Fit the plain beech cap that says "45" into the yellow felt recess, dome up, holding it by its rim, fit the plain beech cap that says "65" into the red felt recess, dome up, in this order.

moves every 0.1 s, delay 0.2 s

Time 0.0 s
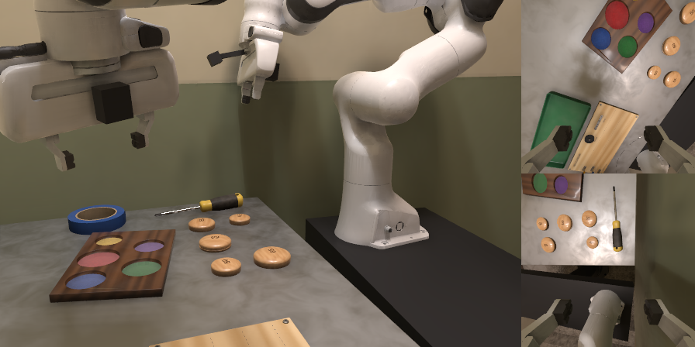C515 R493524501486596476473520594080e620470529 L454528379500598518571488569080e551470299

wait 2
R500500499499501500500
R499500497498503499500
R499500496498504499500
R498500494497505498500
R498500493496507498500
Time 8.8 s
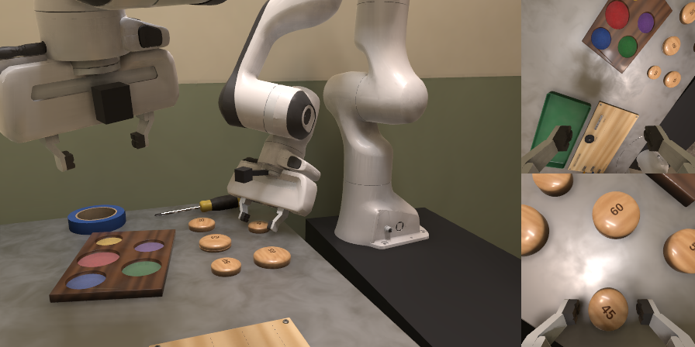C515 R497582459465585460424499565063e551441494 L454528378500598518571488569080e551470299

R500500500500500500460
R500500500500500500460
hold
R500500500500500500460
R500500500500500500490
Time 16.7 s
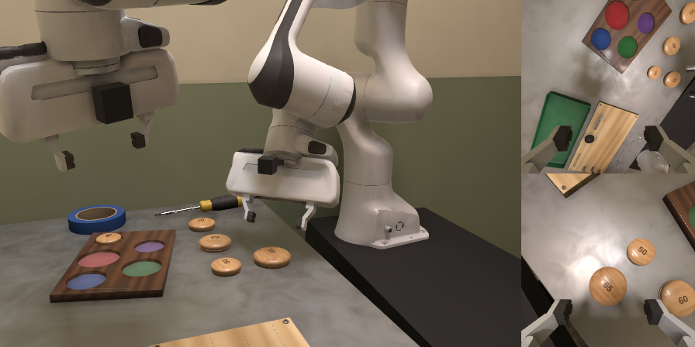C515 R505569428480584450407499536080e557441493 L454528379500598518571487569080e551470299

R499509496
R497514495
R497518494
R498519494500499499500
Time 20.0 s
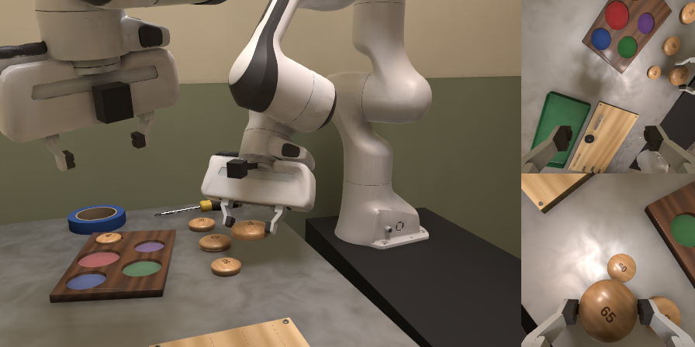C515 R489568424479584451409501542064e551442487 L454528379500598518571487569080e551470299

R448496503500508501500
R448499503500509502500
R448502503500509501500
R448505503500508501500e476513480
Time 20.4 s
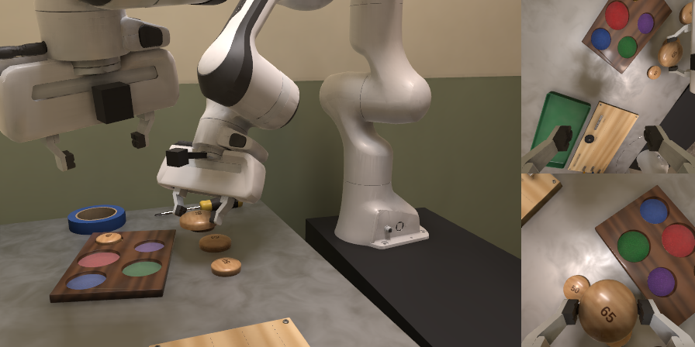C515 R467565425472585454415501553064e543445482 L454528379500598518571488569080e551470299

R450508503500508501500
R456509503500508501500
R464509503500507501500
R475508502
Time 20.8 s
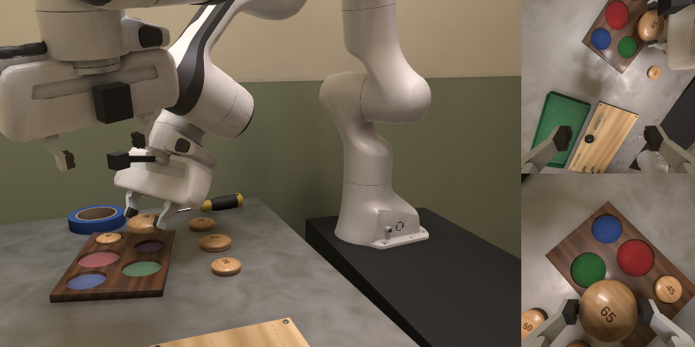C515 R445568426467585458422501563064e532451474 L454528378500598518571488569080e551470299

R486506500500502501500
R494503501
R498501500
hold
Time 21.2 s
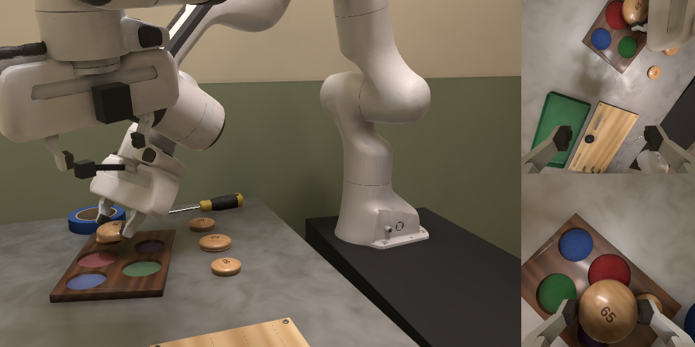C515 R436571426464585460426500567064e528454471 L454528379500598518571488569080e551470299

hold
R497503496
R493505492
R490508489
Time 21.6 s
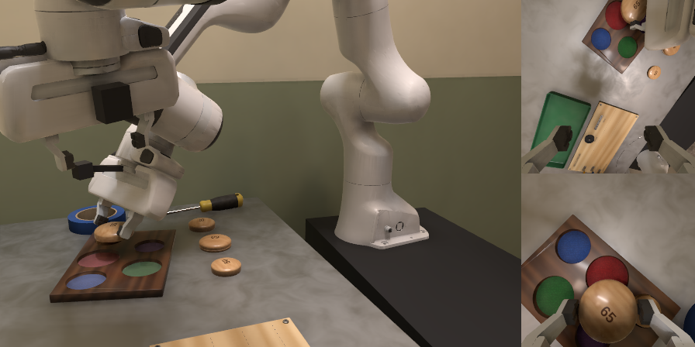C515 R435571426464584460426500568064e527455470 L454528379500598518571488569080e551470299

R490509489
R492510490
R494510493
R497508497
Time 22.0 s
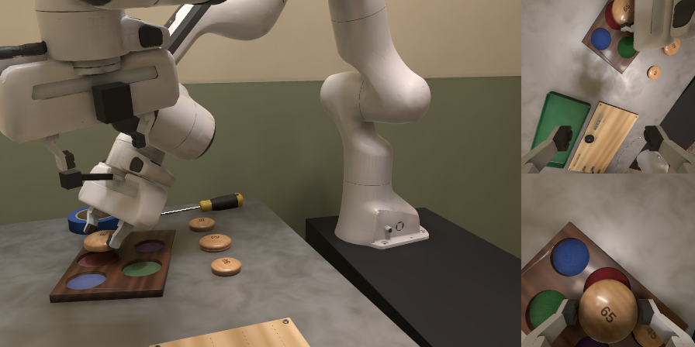C515 R431575421464585461426500567064e523460466 L454528379500598518571487569080e551470299

R499508499
R499505500
R500505500
R500504500
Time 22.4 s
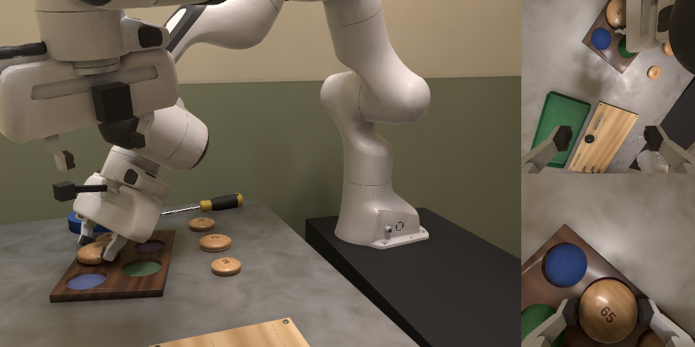C515 R430578420464584460426500568064e522462465 L454528379500598518571488569080e551470299

hold
R500501500
hold
hold
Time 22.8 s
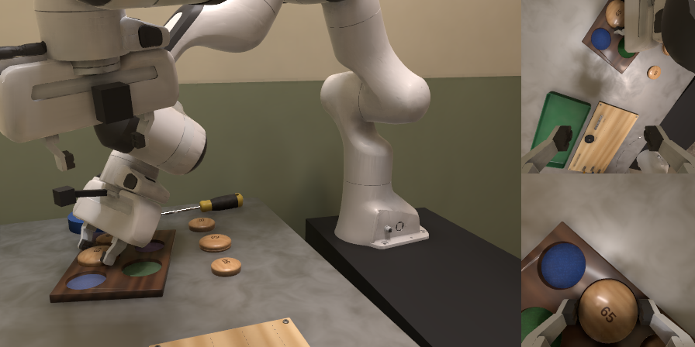C515 R429580420464584460426500568064e521463464 L454528379500598518571487569080e551470299

R500501500500500500511
hold
hold
hold
R501498500
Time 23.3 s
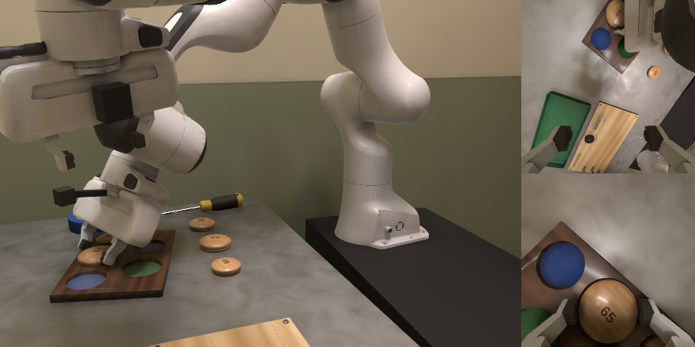C515 R429580420464584460426500567074e521463464 L454528379500598518571487569080e551470299

R501491500
R503480502500499500505
R506468506500497500500
R510461511500495500500
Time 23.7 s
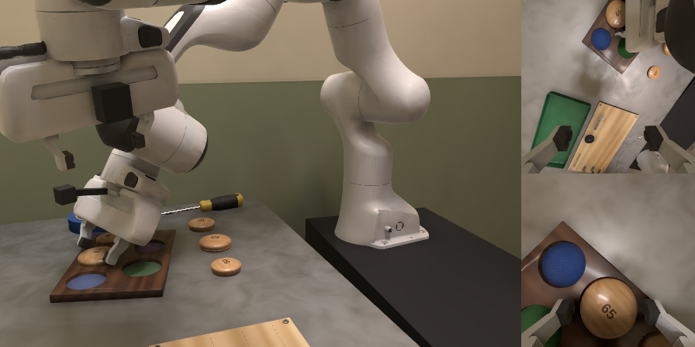C515 R430577420464584460426500567080e523460466 L454528379500598518571487569080e551470299

R513458515500493500500
R514461515500492500500
R513467514500492500500
R511477511500494500500
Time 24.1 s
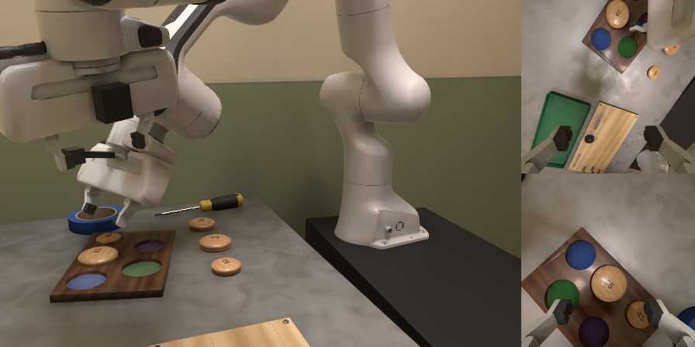C515 R435560425467584457420500561080e534449478 L454528378500598518571487569080e551470299

R507485507500497500500
R503492503500498499500
R501497501
R500500501500500500500
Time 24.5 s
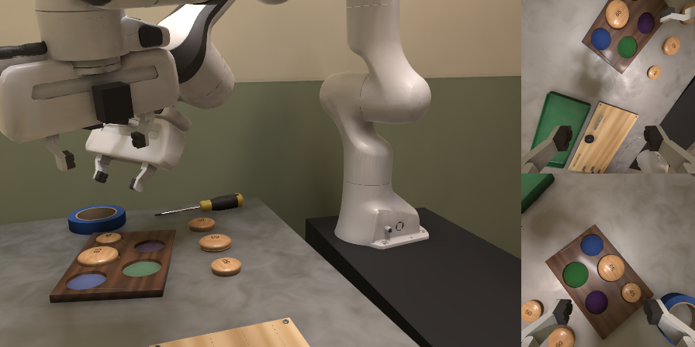C515 R439551429470584455416500554080e540445486 L454528379500598518571487569080e551470299

hold
hold
hold
hold
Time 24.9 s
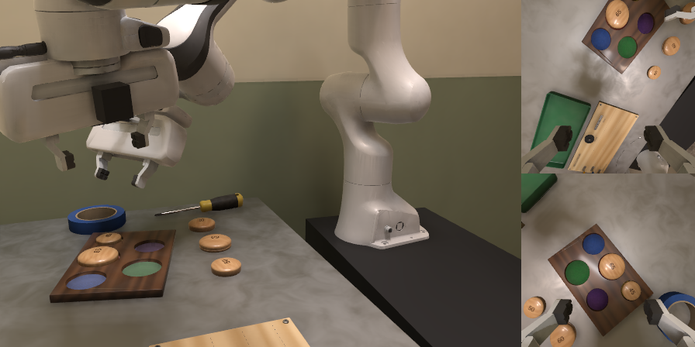C515 R439551430471584455416500554080e540445486 L454528379500598518571487569080e551470299

hold
hold
hold
hold
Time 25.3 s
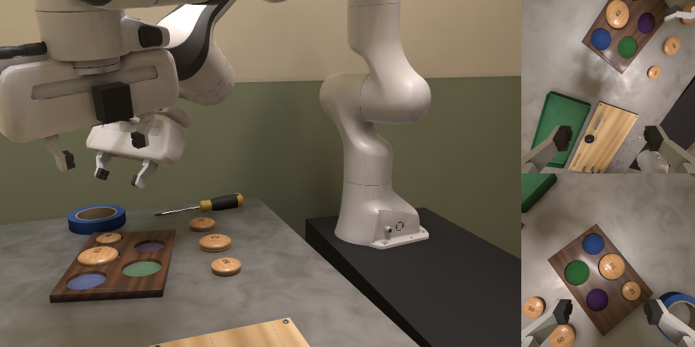C515 R439551430471584455416500554080e540445486 L454528379500598518571487569080e551470299

hold
hold
hold
hold
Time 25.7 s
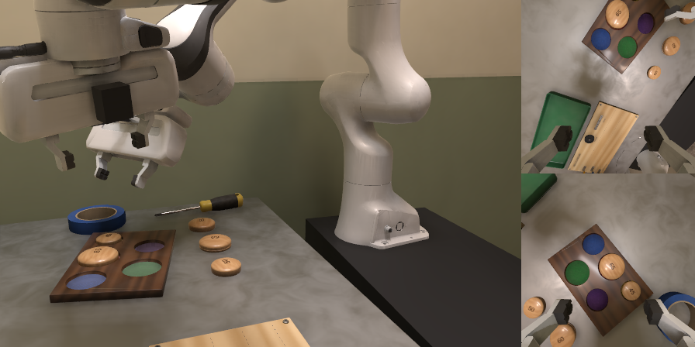C515 R439551430471584455416500554080e540445486 L454528379500598518571487569080e551470299

done
